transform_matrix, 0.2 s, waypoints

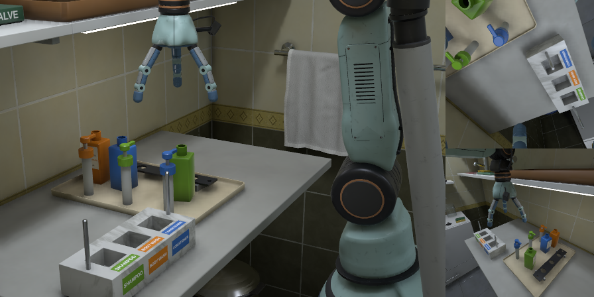R 325 -118 1134, 0 0 -100, 0 100 0, 142, tips 0 -82 147, 71 41 147, -71 41 147. Base. Camera 280 1101 1428, -4 -95 -32, -100 4 0
matrix: -1.000 0.000 0.000 0.325 0.000 1.000 0.000 -0.118 0.000 0.000 -1.000 1.134; gripper: 0.142; thumb: 0.000 -0.082 0.147; index: 0.071 0.041 0.147; middle: -0.071 0.041 0.147
base: 0.000 0.000 0.000

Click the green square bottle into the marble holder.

matrix: -1.000 0.000 0.000 0.326 0.000 1.000 0.000 -0.118 0.000 0.000 -1.000 1.113
